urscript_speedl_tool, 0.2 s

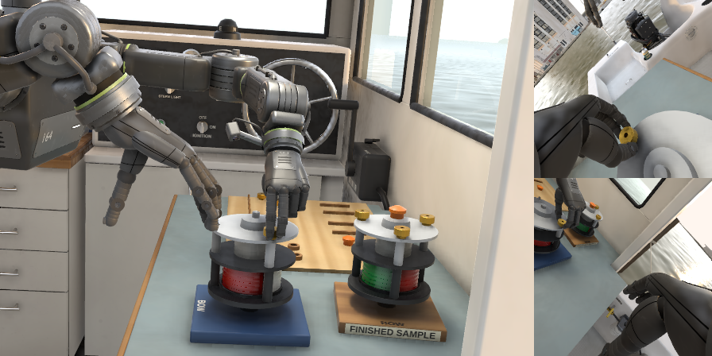R -96 199 643, 0 100 1, 97 0 23, 81, tips 13 -10 103, 18 89 104, 3 90 105, -11 90 102, -24 88 86. L 30 294 930, 1 100 -1, -9 1 100, 16, tips 15 -28 104, 19 -58 105, 4 -53 104, -8 -36 47, -18 -35 43. Base. Camera 467, 2 23 97, 100 -7 0

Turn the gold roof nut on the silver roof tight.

speedl(in_tool([0.001, -0.002, -0.001, 0.00, 0.00, 0.00]), a=5) # right
rq_move(0) # right
set_thumb([0.000, 0.000, 0.000]) # right
set_index([0.000, 0.000, 0.000]) # right
set_middle([0.000, 0.000, 0.000]) # right
set_ring([0.000, 0.000, 0.000]) # right
set_little([0.000, 0.000, 0.000]) # right
speedl(in_tool([0.002, 0.001, -0.001, 0.00, 0.00, 0.00]), a=5) # left
rq_move(252) # left
set_thumb([-0.014, 0.001, -0.001]) # left
set_index([0.000, 0.000, 0.000]) # left
set_middle([0.000, 0.000, 0.000]) # left
set_ring([0.000, 0.000, 0.000]) # left
set_little([0.000, 0.000, 0.000]) # left
set_base([0.000, 0.000, 0.00])
